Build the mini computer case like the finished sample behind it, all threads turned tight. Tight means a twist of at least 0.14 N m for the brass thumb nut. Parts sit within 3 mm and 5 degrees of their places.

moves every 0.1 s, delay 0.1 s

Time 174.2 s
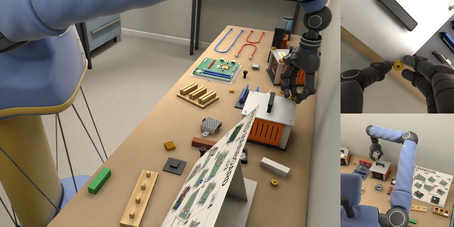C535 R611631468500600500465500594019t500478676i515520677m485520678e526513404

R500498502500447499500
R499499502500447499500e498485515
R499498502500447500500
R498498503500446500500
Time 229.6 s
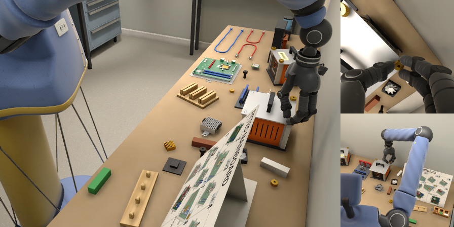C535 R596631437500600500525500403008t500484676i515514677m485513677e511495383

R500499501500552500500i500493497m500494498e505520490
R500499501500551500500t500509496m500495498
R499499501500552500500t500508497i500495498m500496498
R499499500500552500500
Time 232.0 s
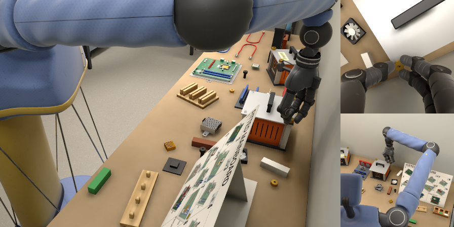C535 R596631436501600500587499548007t500485676i515514677m485513677e515530366

R498499502500543500500e501508499
R498499502500544500500i500494498e500496502
R499498502500534500500t500505498i500496498m500496498e500490504
R499498501500516500500t500500499i500500499m500501499e500490504
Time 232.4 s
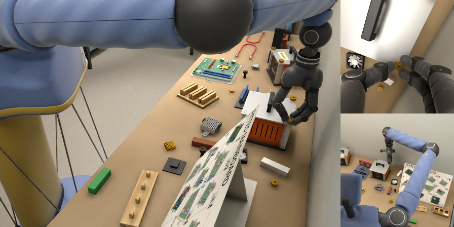C535 R596631437500600500599500486007t500485676i515514678m485513677e515529366

R499498500500493500500t500495500i500505500m500506500
R499498500500469500500t500494501i500505501m500507501e500491504
R500498500500455500500t500494502i500505501m500507502
R500498500500451500500t500497501m500504501
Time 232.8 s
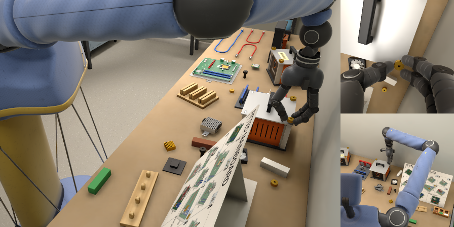C535 R596631437500600500600500492015t500481676i515518678m485518677e514525367

R500498501500450499500m500501500e500491504
R500498501500449499500
R499498501500449500500
R499498500500450500500e500489507
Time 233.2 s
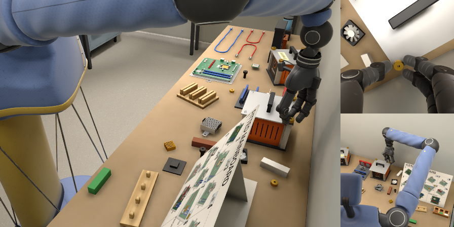C535 R596631436501600500579499561021t500478677i515521678m485521678e514520368

R500498500500449500500
R500498501500449499500
R500498501500450499500e501489508
R500499501499449500500
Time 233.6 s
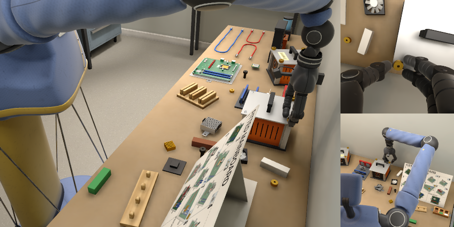C535 R597631436500600501518499598021t500478677i515521678m485521678e513515370

R500498502499449500500
R500499502500450499500e500488509
R499498502500449499500
R499497502500448499500
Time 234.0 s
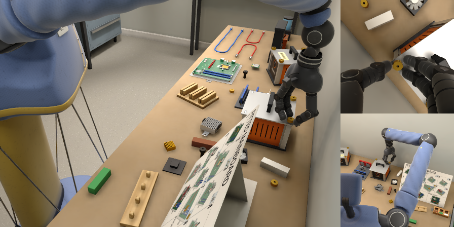C535 R597631436500600500446500584021t500478677i515521678m485521678e513509374

R499498502500447500500e501487512
R500498502500448500500
R499498502499448499500
R498498502500447499500e499485514
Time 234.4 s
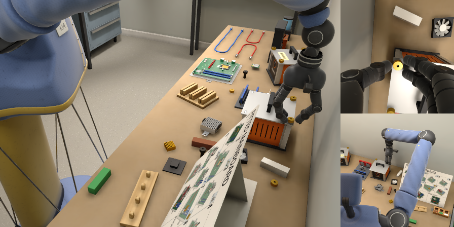C535 R597631437500600500403500523021t500478677i515521678m485521678e512502379

R498498502500447500500
R498498502500448500500
R498498502500448499500
R499498501500447499500e499484517
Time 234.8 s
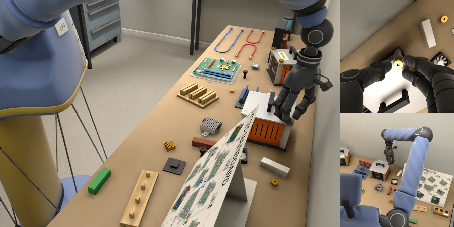C535 R597631437500600500414500448021t500478677i515521678m485521678e511494384

R498498501499448499500
R498498501499451500500e501494510
R498499501500452500500e502504501
R498499499500452500500e502505498
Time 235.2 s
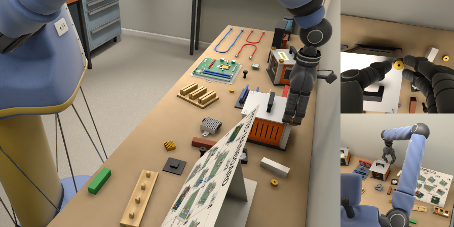C535 R596631437500600500473500404021t500478677i515521678m485521678e510487390

R498499500500451500500e502504499
R498498501500451500500e502504499
R498498501500451500500e502504500
R498498500500461500500e502504500
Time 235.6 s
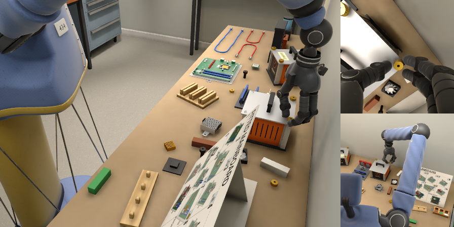C535 R596631437500600500543500410021t500478677i515521678m485521678e509488390

R499498500500479499500
hold
hold
hold
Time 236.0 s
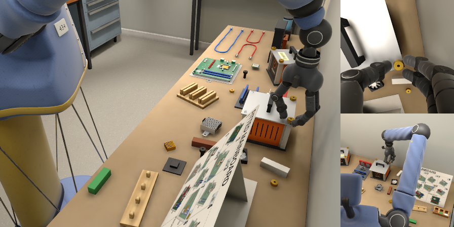C535 R596631437501600500572500431021t500478677i515521678m485521678e509488389

R499499502499500501500t500505500i500494500m500495500e505507501
R499499503499499501500e506510500
Rt500505500i500494500m500495500e505509499
R498499501500502500500t500502499i500498499m500499499
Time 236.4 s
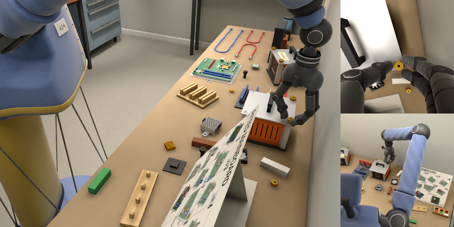C535 R596631437500600500572500431014t500481677i515517678m485518678e510489389

R498498501500507500500t500505498i500497499m500497499
R498499502500514500500t500508497i500495498m500495498
R499499502500530500500t500504498i500497498m500497499
R500498501499545500500t500504498i500495498m500496499
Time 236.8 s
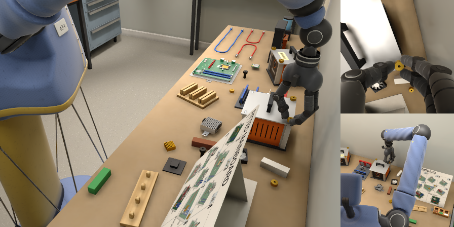C535 R596631437500600500565500424009t500484676i515515678m485516678e510490388

R500499501499552500500t500505498i500494498m500495498
R500499501500553500500t500507498i500493498m500495498
R499498501500552500500t500508497i500493497m500494498e505520489
R499498501500552500500t500509497i500492497m500494498
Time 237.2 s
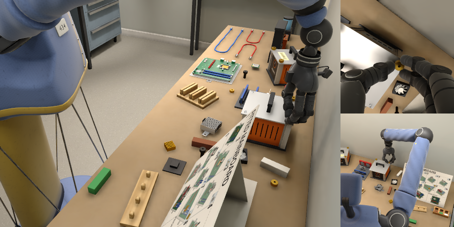C535 R597631438500600500500500400008t500485676i515515678m485515677e512498382

R499499501499551500500t500509496
R499499501499552500500i500492497e505519493
R499499501500552500500
R498499501500551500500t500509497m500496499
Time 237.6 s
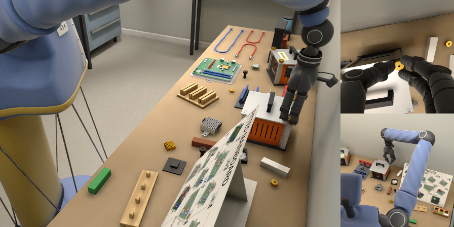C535 R597631437500600499431500428006t500485676i515514677m485513677e513505377

R498499500500552500500e504518494
R498499500500552500500
R498499501499552500500i500494498m500497499
R498499501500551500500t500508497i500495498m500498499
